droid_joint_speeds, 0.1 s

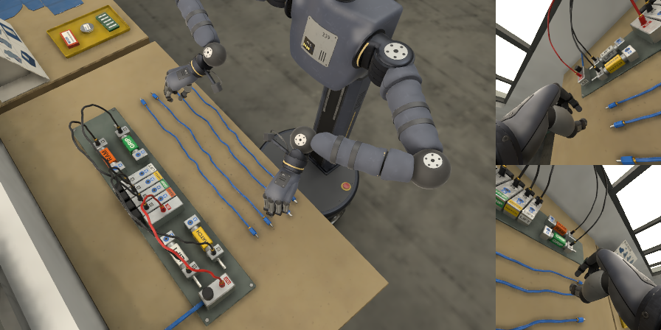R joints 95 49 -110 126 36 -93 97, 512 -240 131, 12 -25 -96, 94 -30 19, 7, tips 15 31 124, 15 63 125, 6 43 74, -10 40 66, -22 39 59. L joints 85 60 -99 125 32 -84 81, 524 282 131, 13 23 -96, -96 -20 -18, 7, tips 15 -31 124, 15 -63 126, 6 -43 75, -10 -40 66, -21 -39 59. Torso joints 673. Base. Camera 906 605 1155, -35 -40 -85, -78 63 2

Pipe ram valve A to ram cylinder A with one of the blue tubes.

[0.52, 0.51, -0.64, 0.46, -0.04, 0.06, -0.56, 0.93, 0.000, 0.000, 0.000, 0.000, 0.000, 0.000, 0.000, 0.000, 0.000, 0.000, 0.000, 0.000, 0.000, 0.000, 0.000, 0.09, -0.19, -0.15, 0.40, 0.01, -0.60, -0.28, 0.93, 0.000, 0.000, 0.000, 0.000, 0.000, 0.000, 0.000, 0.000, 0.000, 0.000, 0.000, 0.000, 0.000, 0.000, 0.000, -0.075, 0.000, 0.000, 0.00]
